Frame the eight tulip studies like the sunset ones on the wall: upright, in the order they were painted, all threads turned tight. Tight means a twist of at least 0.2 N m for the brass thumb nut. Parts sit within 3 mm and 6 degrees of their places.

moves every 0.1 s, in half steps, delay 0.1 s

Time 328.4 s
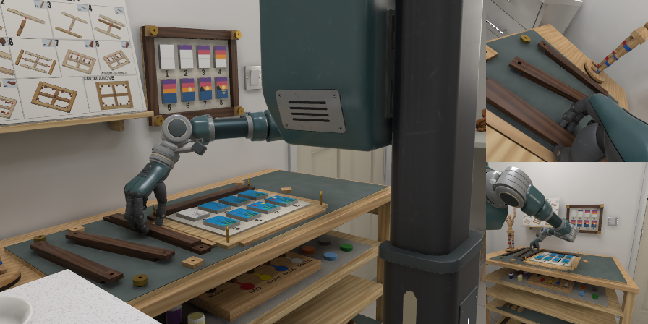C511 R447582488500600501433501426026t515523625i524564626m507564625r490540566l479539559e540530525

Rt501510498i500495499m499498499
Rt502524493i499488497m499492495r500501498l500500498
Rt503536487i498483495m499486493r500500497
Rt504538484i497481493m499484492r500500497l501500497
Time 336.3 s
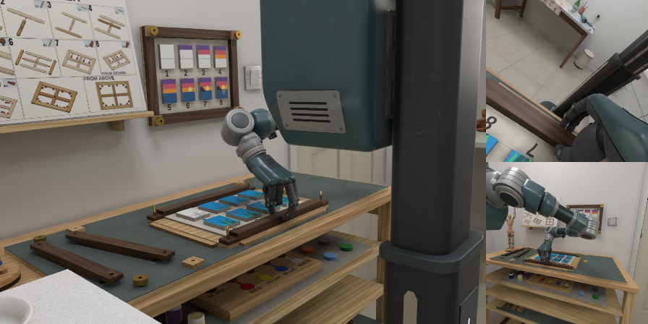C511 R521580496504600500573497432026t514524625i523565625m505565625r490538558l478542551e573521533

Rt500496500i500506500m500506500r500500501l500499501
Rt501495500i501508500m500507500r500500502l500499504
Rt501497500i501506500r500501505l500499503
Rt501500500m501503500l501498503
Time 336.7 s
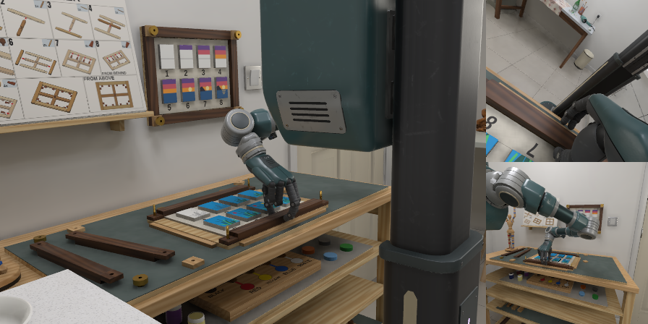C511 R521580496504600500573497432037t515520625i523572626m506571625r490538560l478540554e573521533

R500498497t500501500r500500502l501498503
R500492497r500501503
R498484497r500501503l500500502
R487470492500504503500
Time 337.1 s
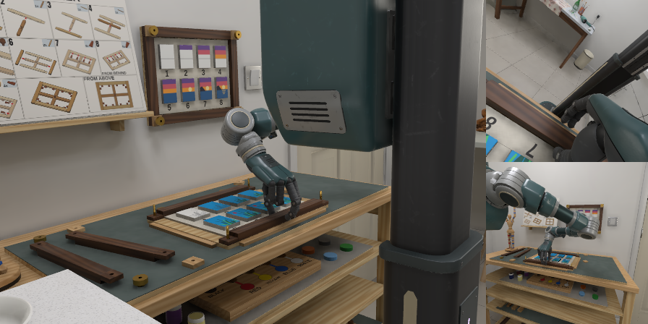C511 R521579496504600500573497432038t515520625i524573626m506573625r490539564l479538557e573521533

R471458487500512503500r500501501l500500501
R445460478500524500500l500500501
R422472470500536500500l500500501
R401486463501544502500
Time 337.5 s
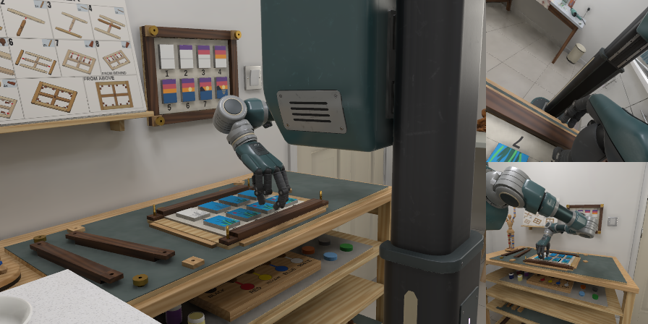C511 R513572493503600500565498424038t515520625i524573626m506573625r490540566l479539559e569520534

R392494460500548503500
R387498456500552503500e431516486
R385500457501552502500e432512485
R385500457501552502500e432512480
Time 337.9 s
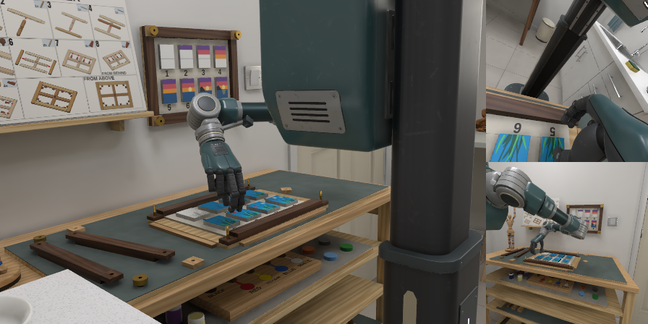C511 R490570485502600499534498406038t515520625i524573626m506573625r490540566l478539559e554524532

R384500456500552503500e435514478
R384500456501552504500
R385500457502552503500
R385500457502552503500
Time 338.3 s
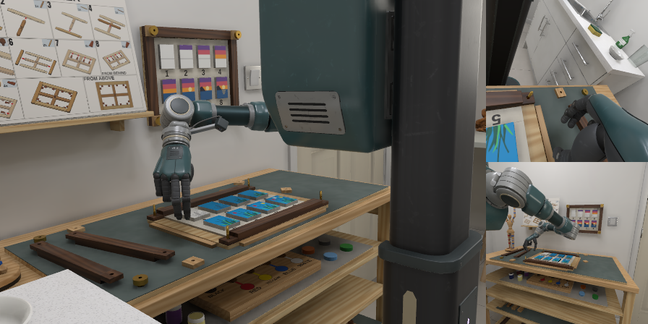C511 R465571476501600499497499400038t515520625i524573626m506573625r490540566l478539559e539526527

R388502458502552503500
R396510459502548503500
R411520466502542503500
R434524474501530502500
